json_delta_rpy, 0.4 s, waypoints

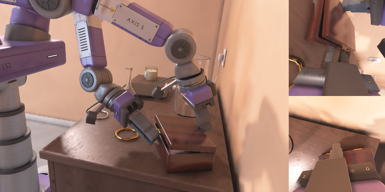R 717 -77 69, 37 17 -91, 40 -91 0, 0. L 590 -143 48, 82 -30 -49, 23 -60 76, 20. Camera 681 -634 324, -22 92 -32, 97 25 6

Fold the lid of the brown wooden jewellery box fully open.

{"right": {"position": {"x": 0.3, "y": 0.0, "z": 10.1}, "rotation": {"roll": -0.9, "pitch": 2.6, "yaw": 0.0}}, "left": {"position": {"x": 1.1, "y": -0.8, "z": -0.8}, "rotation": {"roll": 0.5, "pitch": 0.0, "yaw": 2.9}, "grip": 0.22}}
